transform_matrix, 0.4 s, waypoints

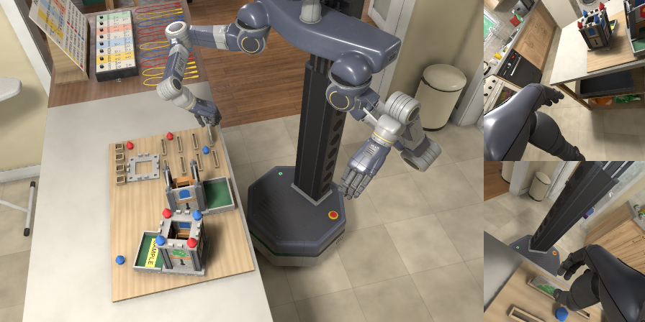R 332 -202 105, 0 0 -100, -87 50 0, 22, tips 15 28 125, 24 65 125, 6 65 126, -10 40 66, -22 39 59. L 275 411 279, 0 0 -100, -100 0 0, 96, tips 15 12 123, 21 -106 124, 4 -106 125, -13 -107 122, -28 -104 102. Base. Camera 970 745 1219, -41 -49 -77, -74 67 -3
right matrix: -0.500 -0.866 -0.002 0.332 -0.866 0.500 -0.003 -0.202 0.003 0.001 -1.000 0.105; gripper: 0.022; thumb: 0.015 0.028 0.125; index: 0.024 0.065 0.125; middle: 0.006 0.065 0.126; ring: -0.010 0.040 0.066; little: -0.022 0.039 0.059
left matrix: 0.000 -1.000 -0.002 0.275 -1.000 0.000 -0.001 0.411 0.001 0.002 -1.000 0.279; gripper: 0.096; thumb: 0.015 0.012 0.123; index: 0.021 -0.106 0.124; middle: 0.004 -0.106 0.125; ring: -0.013 -0.107 0.122; little: -0.028 -0.104 0.102
base: 0.000 0.000 0.000

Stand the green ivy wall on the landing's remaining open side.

right matrix: -0.502 -0.865 -0.003 0.332 -0.865 0.502 -0.003 -0.201 0.004 0.001 -1.000 0.075; little: -0.021 0.039 0.059
